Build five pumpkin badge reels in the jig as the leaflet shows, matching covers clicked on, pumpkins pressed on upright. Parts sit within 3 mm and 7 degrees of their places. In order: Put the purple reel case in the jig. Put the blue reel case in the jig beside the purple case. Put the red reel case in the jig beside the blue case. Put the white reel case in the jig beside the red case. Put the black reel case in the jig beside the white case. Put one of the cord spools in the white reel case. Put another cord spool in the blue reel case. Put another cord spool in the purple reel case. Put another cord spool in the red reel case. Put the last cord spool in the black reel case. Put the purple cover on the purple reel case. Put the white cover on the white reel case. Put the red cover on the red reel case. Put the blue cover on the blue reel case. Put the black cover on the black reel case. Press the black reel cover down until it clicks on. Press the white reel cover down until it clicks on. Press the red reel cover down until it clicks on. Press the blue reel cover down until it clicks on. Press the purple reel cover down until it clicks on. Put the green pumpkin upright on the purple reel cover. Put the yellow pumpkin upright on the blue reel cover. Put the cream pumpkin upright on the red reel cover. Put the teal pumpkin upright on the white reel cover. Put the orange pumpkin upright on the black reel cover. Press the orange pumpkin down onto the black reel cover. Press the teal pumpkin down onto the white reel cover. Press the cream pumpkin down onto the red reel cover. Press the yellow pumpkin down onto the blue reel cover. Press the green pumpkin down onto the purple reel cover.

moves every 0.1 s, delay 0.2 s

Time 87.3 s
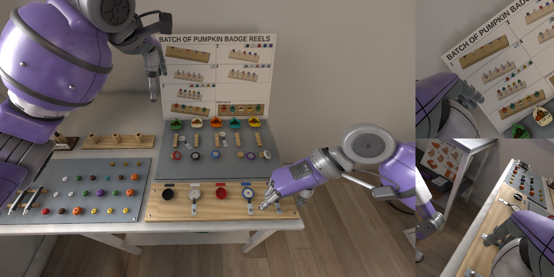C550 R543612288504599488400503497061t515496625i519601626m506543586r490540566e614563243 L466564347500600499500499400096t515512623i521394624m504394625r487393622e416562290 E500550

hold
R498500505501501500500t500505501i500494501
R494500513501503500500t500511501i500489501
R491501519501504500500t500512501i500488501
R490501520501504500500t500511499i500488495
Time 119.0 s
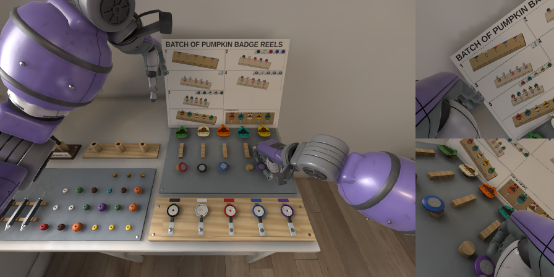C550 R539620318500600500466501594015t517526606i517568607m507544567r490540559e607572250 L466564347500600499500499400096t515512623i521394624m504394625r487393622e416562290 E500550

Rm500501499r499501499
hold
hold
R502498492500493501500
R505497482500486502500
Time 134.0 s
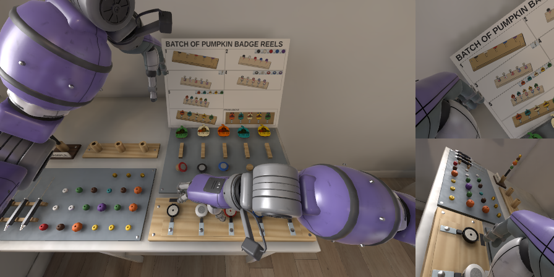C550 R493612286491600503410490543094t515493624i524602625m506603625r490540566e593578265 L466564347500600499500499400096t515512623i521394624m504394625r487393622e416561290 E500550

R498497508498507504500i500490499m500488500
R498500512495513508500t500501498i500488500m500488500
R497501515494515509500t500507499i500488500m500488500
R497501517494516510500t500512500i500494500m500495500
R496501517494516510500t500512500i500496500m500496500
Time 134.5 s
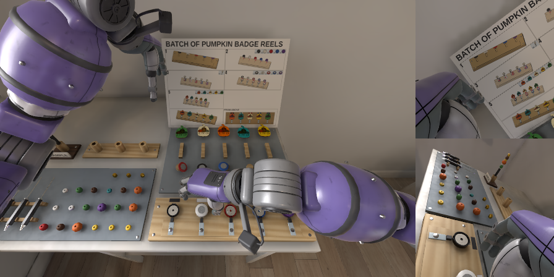C550 R492610289485599501415487551063t515504624i524583625m506583625r490540566e593579265 L466564347500600499500499400096t515512623i521394624m504394625r487393622e416561290 E500550

R496501518495516510500t500502500i500498500m500498500
R496501518495516510500t500504500i500495500m500495500r500500498
R496501517494516510500i500499500m500499500r500500501
R496500517494516510500i500499500m500499500r500500501
R496500517495516509500i500502500m500502500
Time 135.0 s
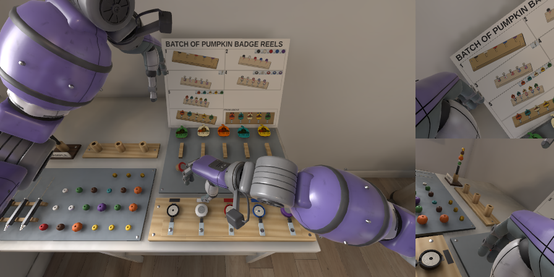C550 R489610298467594497437480575044t515515624i524574625m506574625r490540565e591585259 L466564347500600499500499400096t515512623i521394624m504394625r487393622e416562290 E500550

R496501517495516509500m500501500
R496501517495516510500
R496501517494516510500e487513491
R495501517494516510500e485513492
R495501517495516510500
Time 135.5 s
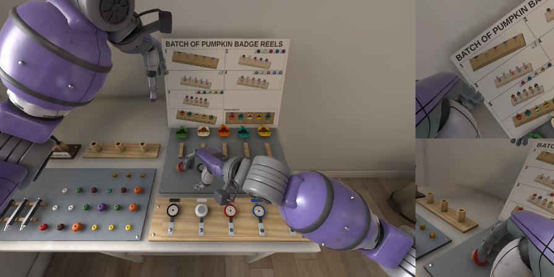C550 R487610308450587499465481592041t515518624i524574625m506574625r490540566e586592254 L466564347500600499500499400096t515512623i521394624m504394625r487393622e416561290 E500550

R496502516495516509500
R497504514495516509500
R497506511495515509500
R498505505497509506500
R499502502
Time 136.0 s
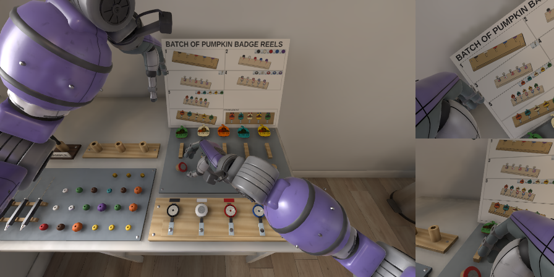C550 R484611317436577507496488599041t515519624i524575625m506574625r490540566e576599249 L466564347500600499500499400096t515512623i521394624m504394625r487393622e416562290 E500550

R500500501500501500500
hold
hold
R494508499
R489516499
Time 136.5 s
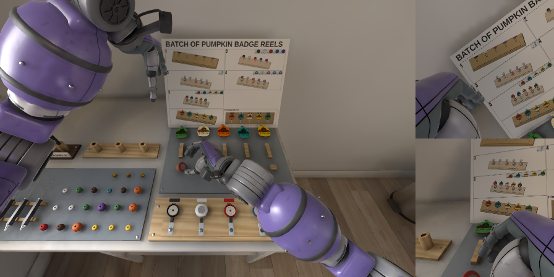C550 R483612318433573511505490599041t515519624i524575625m506574625r490540566e573602246 L466564347500600499500499400096t515512623i521394624m504394625r487393622e416562290 E500550

R488517500
R491513501
R495508500
hold
R500501500
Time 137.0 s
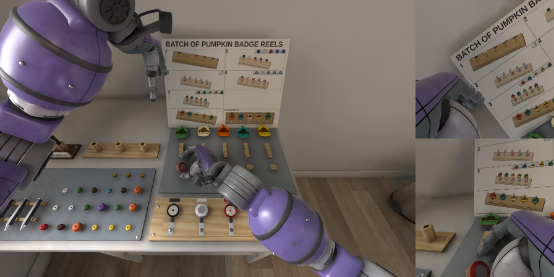C550 R479618318433574511505490599041t515519624i524575625m506574625r490540566e569604245 L466564347500600499500499400096t515512623i521394624m504394625r487393622e416562290 E500550

Rt499500500
hold
R500501501499500500500
R500502501
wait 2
Rt499505500i500496500m500496500
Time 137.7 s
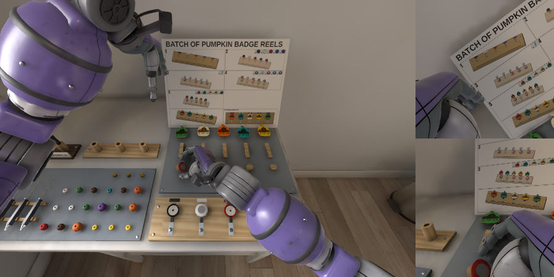C550 R478619319433573510505491599040t515519624i524575625m506574625r490540566e568604245 L466564347500600499500499400096t515512623i521394624m504394625r487393622e416562290 E500550

hold
Ri500496500
Rt500504500i500496500m500495500
Rt500504500i500496500
Rt500504500i500496500m499495500
Rt500504500i500496500m499495500
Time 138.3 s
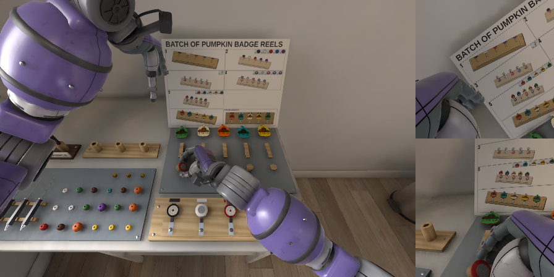C550 R479619319433573511505491599031t515524624i524569625m507571625r490540566e568604245 L466564347500600499500499400096t515512623i521394624m504394625r487393622e416562290 E500550

Rt500499500i500501500m499495500
Ri500501500m499494500
Rm499494500
Rm499493499
Rt500503500i500499500m500497499
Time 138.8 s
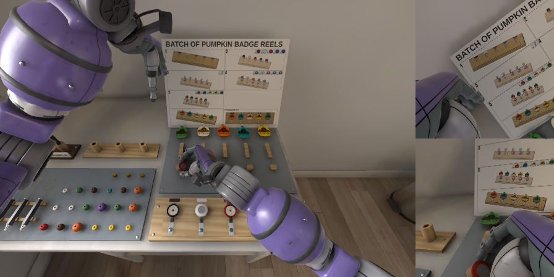C550 R479618319433573511505490599029t515524625i524568625m507569626r490540566e568604245 L466564347500600499500499400096t515512623i521394624m504394625r487393622e416562290 E500550

Rt500507498i500498499m499496498r500500498
Rt500506499r500500497
R500499499i500498500
R500493499r500500497e503497506
R503485497e506496506
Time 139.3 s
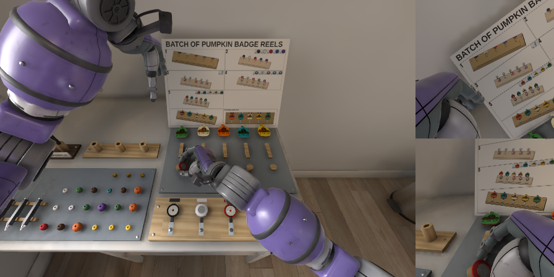C550 R478618319433573511505490599027t515526624i524567625m507569626r490540564e568604245 L466564347500600499500499400096t515512623i521394624m504394625r487393622e416562290 E500550

R508480492r500501498
R512483489501496498500
R512492488502490493500
R513497488504486490500
R515499486504485489500
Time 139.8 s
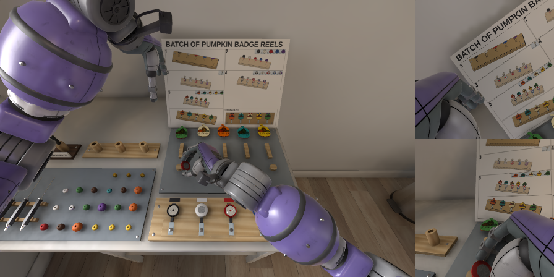C550 R482611315434575508501490599026t515526624i524567625m506568626r490541561e573602246 L466564347500600499500499400096t515512623i521394624m504394625r487393622e416562290 E500550

R515499484504485490500
R516499484504484490500
R515499484504484489500
R515499484504485489500
R515499484504485489500
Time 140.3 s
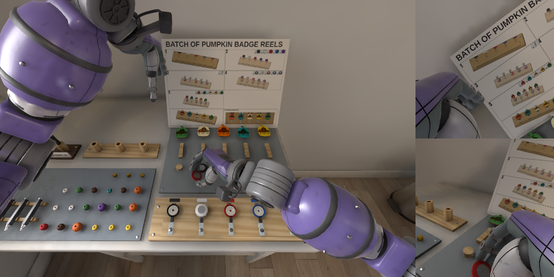C550 R491611307450586499471485595026t515526624i524567625m506568626r490541561e587593251 L466564347500600499500499400096t515512623i521394624m504394625r487393622e416562290 E500550

R516499484504485489500
R516499483504484489500
R516500483504484489500
R515500483504485489500
R515499483504485489500
